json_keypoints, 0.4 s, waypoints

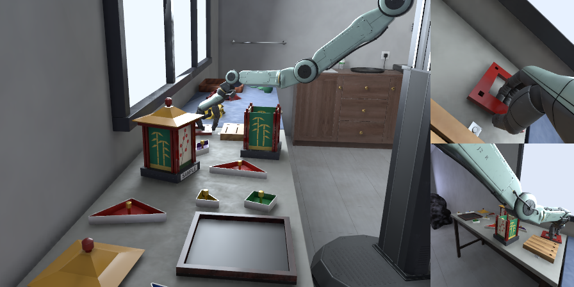R 730 -371 26, 0 -1 -100, 99 -14 0, 28, tips 19 32 149, 31 78 150, 8 79 150, -13 50 69. Base. Camera 943 1405 515, -13 -94 -30, -99 14 0
{"arm": {"points": [729.6, -370.5, 146.0, 706.4, -368.0, 25.9, 753.5, -374.6, 26.1], "thumb": [18.9, 31.7, 148.6], "index": [31.1, 78.0, 149.9], "middle": [8.4, 78.6, 150.1], "ring": [-13.3, 50.2, 68.5]}, "base": [0.0, 0.0, 0.000]}

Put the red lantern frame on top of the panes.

{"arm": {"points": [730.2, -371.6, 163.8, 713.7, -369.3, 43.9, 746.4, -373.6, 43.8], "thumb": [21.1, 51.2, 143.5], "index": [29.8, 68.5, 147.1], "middle": [7.6, 68.9, 146.4], "ring": [-14.3, 52.2, 67.7]}, "base": [0.2, 0.0, 0.000]}
